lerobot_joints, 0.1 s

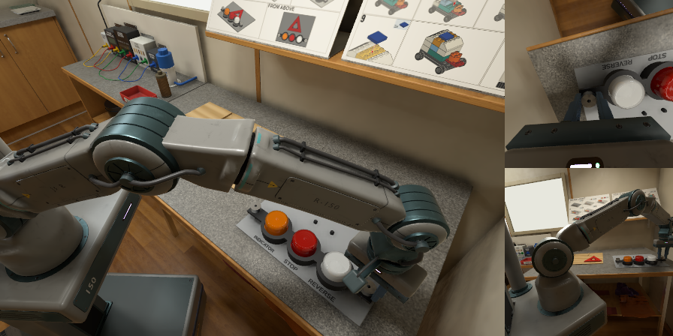R joints 7 61 3 52 -3 67 -47, 743 -68 832, 0 0 -100, -68 73 0, 27. Torso joints 455. Base. Camera 558 -289 1355, -7 73 -68, 100 5 -5
{"j1.pos": 7.1, "j2.pos": 60.8, "j3.pos": 3.4, "j4.pos": 52.3, "j5.pos": -3.0, "j6.pos": 67.1, "j7.pos": -47.5, "grip.pos": 24, "t1.pos": 454.9, "forward.pos": 0.0, "left.pos": 0.0, "turn_left.pos": 0.0}

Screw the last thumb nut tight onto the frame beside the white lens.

{"j1.pos": 4.8, "j2.pos": 61.1, "j3.pos": -2.3, "j4.pos": 51.7, "j5.pos": 2.1, "j6.pos": 67.6, "j7.pos": -20.9, "grip.pos": 19, "t1.pos": 455.0, "forward.pos": 0.2, "left.pos": 0.0, "turn_left.pos": 0.0}
